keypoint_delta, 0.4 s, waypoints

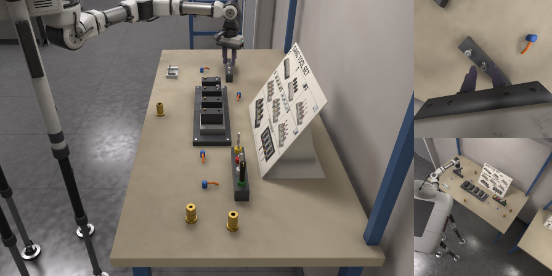R 95 682 1556, 0 100 0, -87 0 50, 30. Base. Camera 1610, 0 57 82, 100 0 0

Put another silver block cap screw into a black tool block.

R500500500474499515525500486 B500499500
